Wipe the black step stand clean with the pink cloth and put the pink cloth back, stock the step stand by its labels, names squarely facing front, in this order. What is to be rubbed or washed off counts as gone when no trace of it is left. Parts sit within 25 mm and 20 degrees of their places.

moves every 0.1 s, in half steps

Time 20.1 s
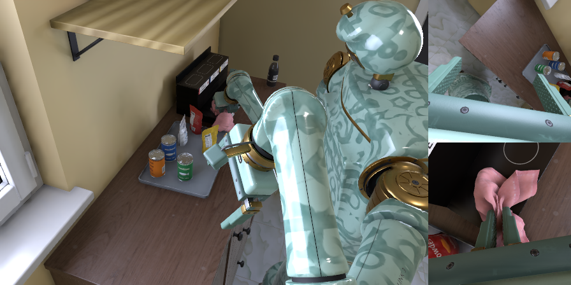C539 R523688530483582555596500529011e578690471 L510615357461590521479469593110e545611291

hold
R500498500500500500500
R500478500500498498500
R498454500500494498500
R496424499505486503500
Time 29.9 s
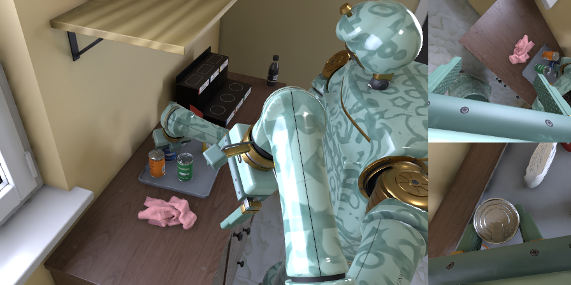C539 R476692476481587546593500537046e551673460 L510615357461590521479469593110e545611291

R498446500503490504500
R498416500502482510500e492492499
R499396504501478516500
R507394517503476520500
R518404536505476519500
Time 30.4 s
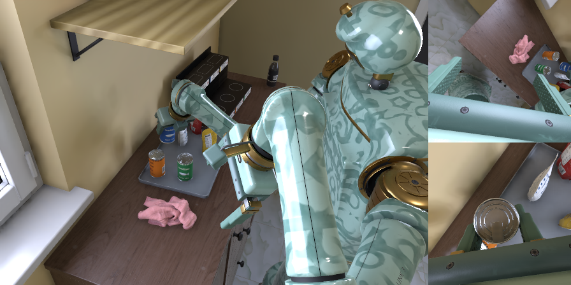C539 R476670477465583543585509552046e549671459 L510615357461590521479469593110e545611291

R534430559506476515500
R546454576508478513500
R554476587509478509500
R557488590511478504500
R559494590510478500500
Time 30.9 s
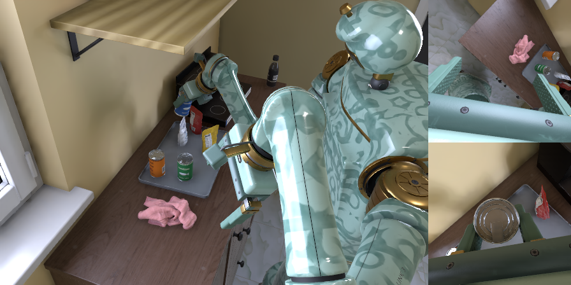C539 R486659495448576539571513569046e555678471 L510615358461590521479469593110e545611291

R559496588512478496500
R561496588509478493500
R561496588506478489500e494496499
R561498588504478487500e462474466
R560504584503476483500e433448448
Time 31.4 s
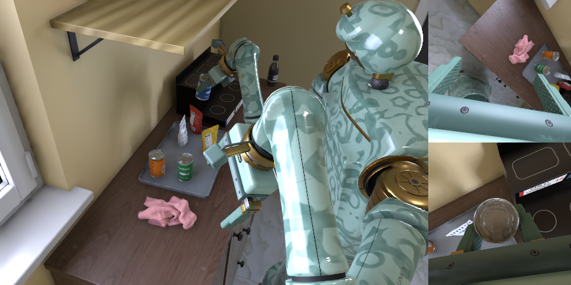C539 R502658519444576533555504584046e555678475 L510615358461590521479469593110e545611291

R556528574499476480500e433444460
R551554563495476481500e455458487
R535578541494478485500e499500506
R519588519494480487500e537536516
R509574507495486493500
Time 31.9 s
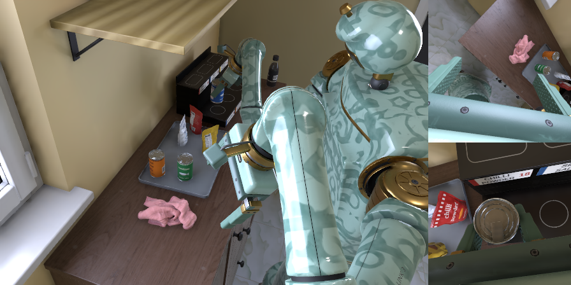C539 R515672536451585519535499594046e550674472 L510615358461590521479469593110e545611291

R504548499498492498500
R502522498
hold
hold
hold
R502500502
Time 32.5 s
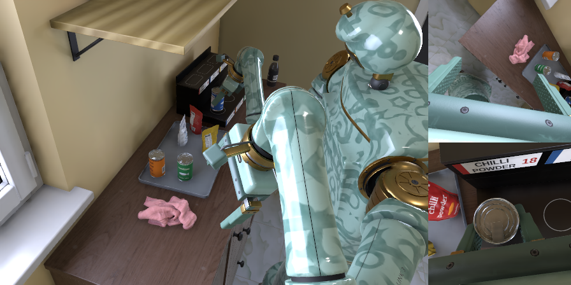C539 R516681536452586515530500595046e556679474 L510615358461590521479469593110e545611291

R505502503
R505504505
R505504505e514508512
R505506503e520514513
R502508502e522514513
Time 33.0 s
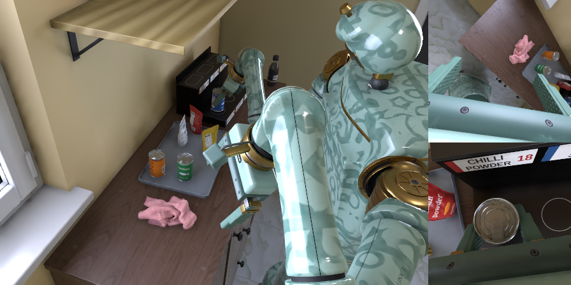C539 R516682537452586515530500595046e560681476 L510615358461590521479469593110e545611291

R502510500e524514512
R502508500e527514514
R502498500e500500500
hold
hold
